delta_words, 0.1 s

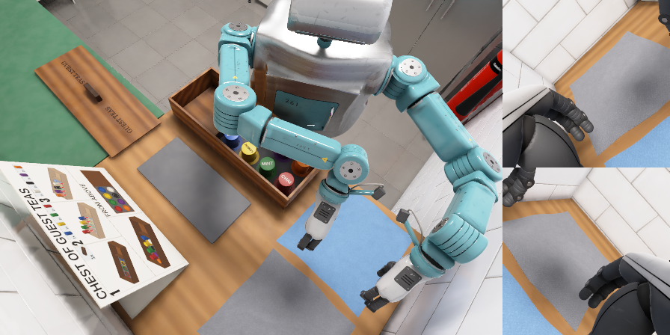R 179 707 162, 0 100 0, -54 0 -84, 51, tips 15 14 124, 21 80 125, 4 80 125. L 312 706 41, 0 100 0, 67 0 74, 50, tips 15 -14 124, 21 -79 125, 4 -79 125. Base. Camera 844, 3 90 43, 100 -3 0

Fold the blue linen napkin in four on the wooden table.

R left 1 down 15 cw 2 open 1t500500500i500500500m500500500 L down 16 near 1 close 1t500501500i500501500m500500500 B500500500
